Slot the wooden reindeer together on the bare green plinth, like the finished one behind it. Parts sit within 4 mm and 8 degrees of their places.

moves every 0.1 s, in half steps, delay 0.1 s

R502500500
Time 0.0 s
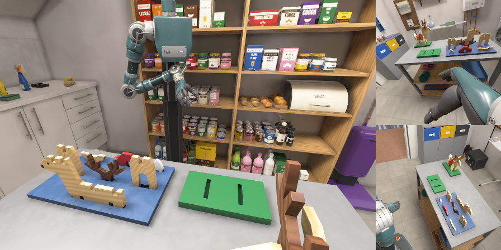C524 R506561481567569475462504408096t515488623i521606624m504606625r487607622l472604602e406555519

R502496500t500506501i500494501m500494500r500494500l500496502
R502492500t500511501i500489501m500488500r500488500l500491504
R502490500t500511501i500488501m500488500r500488500
Rt500512500i500488500m500488500r500488500
Rt500512500i500489500m500488500r500488500l501495503
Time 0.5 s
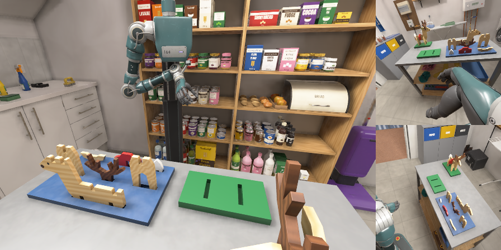C524 R506560481567569475462504408080t515499624i521594626m504595625r488595622l472596606e406555520

Rt500512500i500489500m500488500r500488500l501491503
Rt500512500i500489500m500488500r500488500l501487503
Rt500507500i500498500m500499500r500495500
Rt501521497i500491499m500496499r500496500l500493500
R504502500t500501500i500498500m500497500l500498500
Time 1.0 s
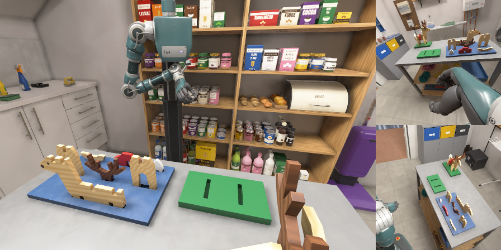C524 R506560481567569475462504408051t515515624i521580626m504581625r488579622l473583609e406555520

Rt500507499i500493499m500495499l500498500
Rt499492501i500501500m500498500
hold
hold
Rt500498500
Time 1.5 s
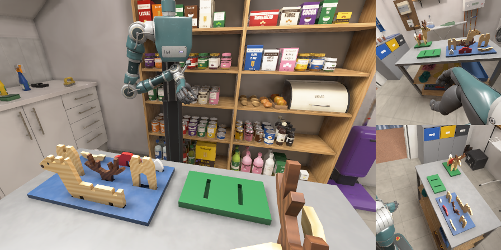C524 R506560481567569475462504408044t515518624i521576625m504577625r488578622l473580609e406556520

B501501499
B506508495
B514520487
B524533478
B532543471
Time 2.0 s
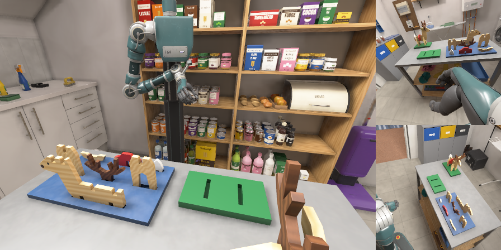C524 R509560478567569473460504408045t515517624i521577625m504577625r488578622l473580609e410556519

B536548468
B536548468
B532542472
B524532478
B514519487
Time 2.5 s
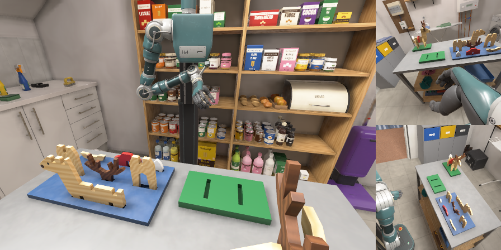C524 R529560458564570467450504413045t515517624i521577625m504577625r488578622l473580609e433556511

B505508494
B501507497
B502514494
B506527490
B510538485
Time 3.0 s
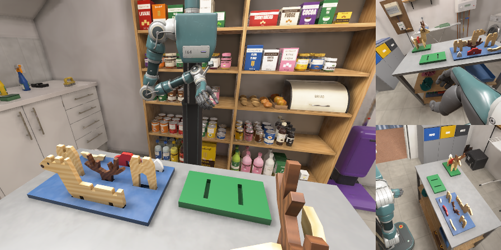C524 R532560456563569465448504415045t515517624i521577625m504577625r488578622l473580609e440555509

B512548482
B514554478
B515560476
B517564474
B518568473
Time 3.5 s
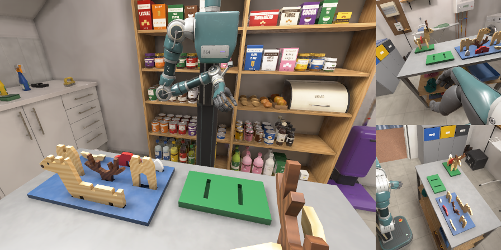C524 R555560446560569460442504418045t515517624i521577625m504577625r488578622l473580609e464556506

B518569472
B518570472
B518568472
B517566473
B516561475
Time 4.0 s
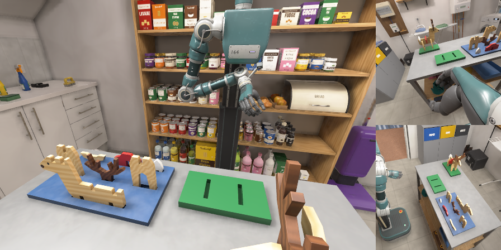C524 R584560430556569455435504425045t515517624i521577625m504577625r488578622l473580609e498556499

B514555478
B512548481
B510540484
B507532487
B505522491
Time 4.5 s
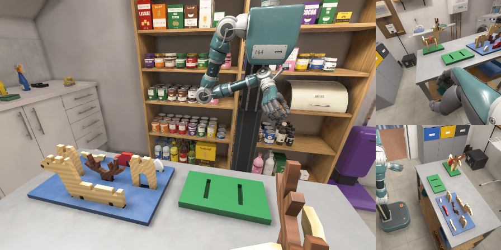C524 R603560417553570451429504429045t515517624i521577625m504577625r488578622l473580609e524555492

B502511495
hold
hold
hold
hold
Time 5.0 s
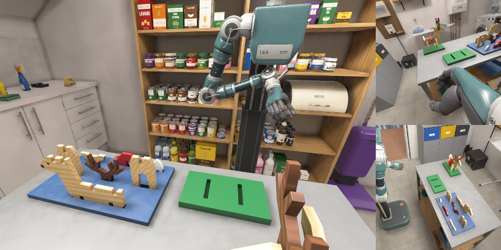C524 R605560415552569450428504430045t515517624i521577625m504577625r488578622l473580609e529555490

hold
hold
hold
hold
hold
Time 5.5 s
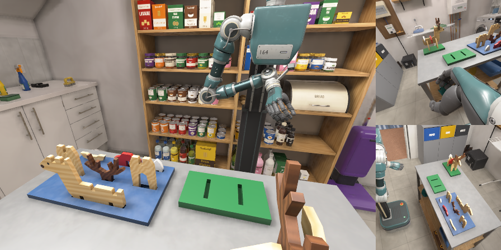C524 R606560415552569450428504430045t515517624i521577625m504577625r488578622l473580609e529556490

R500502496499500503500
R495506487499498509500
R485512473498496518500e498502490
R475518458499496524500e499504486
R466524445498496533500e498504479
R454526432499494541500e497504471
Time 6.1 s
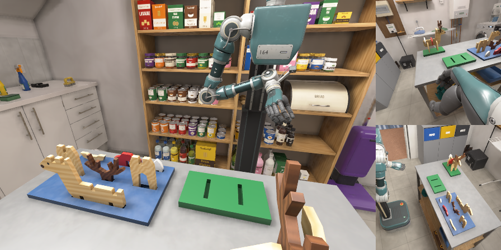C524 R602562411546574451430496429045t515517624i521577625m504577625r488578622l473580609e529556488

R440526422502494549500e496504467
R425526411503494552500e494506462
R411522404505496558500e494506457
R396516399509496561500e493504455
R383510397514498563500e495502453
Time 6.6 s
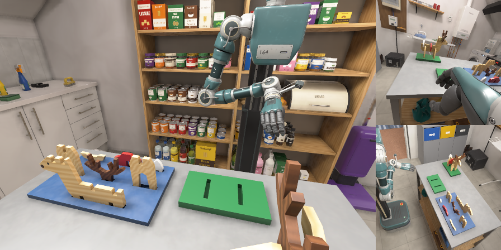C524 R585569390514587453442469425045t515517624i521577625m504577625r488578622l473580609e528557479

R369502399518500564500e491500450
R357492403522500562500e491500448
R349484408525502559500e491498448
R342476420529502553500e491496448
R340468431532504550500e491492448
